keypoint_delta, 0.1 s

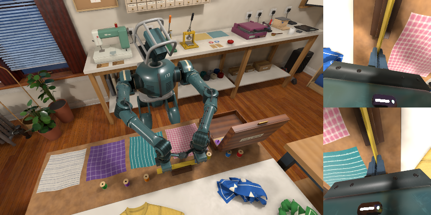R -30 810 363, 0 100 0, 24 0 -97, 3. L 145 809 405, 1 100 0, -24 0 97, 3. Base. Camera 864, -4 69 72, 100 6 0

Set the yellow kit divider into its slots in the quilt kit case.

R500499500499499504501499496 L500498500499501504501501496 B500500500
